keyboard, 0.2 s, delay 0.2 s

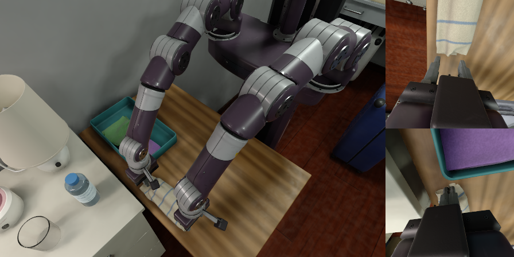R -178 775 346, -1 100 0, 68 0 73, 4. L -14 737 203, 0 100 1, 68 -1 73, 46. Base. Camera 790, -2 80 60, 100 2 0

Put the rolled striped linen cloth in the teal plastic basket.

R> x1 L> a3 f2 w1 x3
